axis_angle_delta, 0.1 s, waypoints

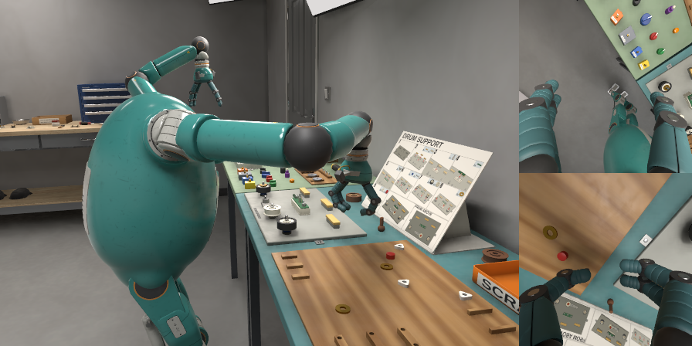R 449 -309 100, 0 1 -100, -46 89 1, 36, tips 0 -27 130, 12 26 130, -12 26 130. L 249 542 348, 5 2 -100, 65 -76 2, 126, tips 0 75 145, 12 -74 147, -12 -74 147. Base. Camera -123 -1192 469, 32 92 -24, 94 -34 -2

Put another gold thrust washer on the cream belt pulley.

right position: 1.1 -9.2 -0.7; rotation: -0.90 -0.44 0.00 2.7; gripper: 3.7; thumb: 0.0 0.0 -0.1; index: 0.0 0.0 0.0; middle: 0.0 0.0 0.0
left position: 0.0 0.0 0.0; rotation: 0.85 0.52 -0.02 0.1
base: 0.0 0.0 0.0
